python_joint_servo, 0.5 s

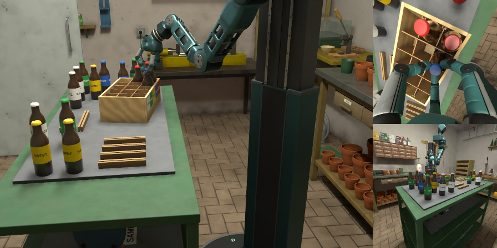R joints 95 34 89 35 -78 142, 122 -565 1043, 15 -23 -96, -61 74 -28, 22, tips 0 -18 151, 18 11 151, -16 9 151. Torso joints 761. Base. Camera 1006 855 1422, -57 -74 -36, -79 62 -1
arm.servo_j([1.649, 0.597, 1.547, 0.609, -1.355, 2.486])
arm.gripper.move(0.022)
arm.move_thumb(0.000, -0.018, 0.151)
arm.move_index(0.018, 0.011, 0.151)
arm.move_middle(-0.016, 0.009, 0.151)
torso.move(0.761)
base.move(0.000, 0.000, 0.000)

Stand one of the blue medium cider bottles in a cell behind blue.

arm.servo_j([1.651, 0.596, 1.552, 0.609, -1.361, 2.488])
arm.gripper.move(0.028)
arm.move_thumb(0.000, -0.022, 0.150)
arm.move_index(0.020, 0.012, 0.151)
arm.move_middle(-0.019, 0.011, 0.151)
